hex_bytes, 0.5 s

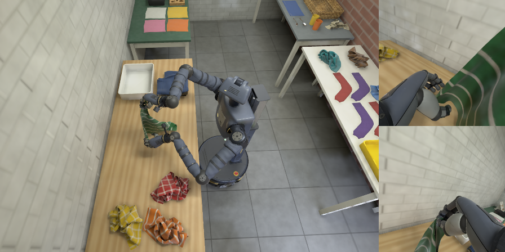R -287 981 749, -57 82 -2, -65 -44 62, 0, tips 17 46 122, 21 56 126, 4 51 125, -13 48 121, -28 49 109. L -293 1255 693, -55 57 61, 74 0 67, 47, tips 15 -16 124, 21 -78 125, 4 -78 126, -13 -78 121, -28 -80 109. Base. Camera 1423, -1 85 53, 100 1 0

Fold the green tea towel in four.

800800800800800800FFF80080080080080080080080080080080080080080080083681284F80080080083C800800800800800800800800800800800800800800800800800800
